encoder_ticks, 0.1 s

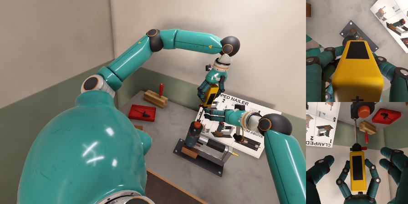R joints 81 55 -41 105 105 -57 -106, 490 12 365, 15 84 -53, -98 18 1, 84, tips 0 -51 146, 12 50 147, -12 50 147. L joints 130 49 -92 76 -60 94 42, 507 97 377, 1 2 -100, 98 -19 1, 36, tips 0 27 145, 12 -26 146, -12 -25 147. Torso joints 467. Base. Camera 26 -300 754, 35 71 -61, 92 -38 8
2970,2674,1583,3238,3241,1402,839,84,0,-51,146,12,50,147,-12,50,147,3522,2600,1000,2915,1366,3123,2527,36,0,27,145,12,-26,146,-12,-25,147,467,0,0,2048

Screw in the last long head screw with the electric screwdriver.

2972,2674,1583,3236,3242,1401,839,84,0,-52,146,12,50,147,-12,50,147,3516,2598,997,2917,1364,3119,2526,21,0,4,137,12,-7,141,-12,-7,141,466,0,0,2048
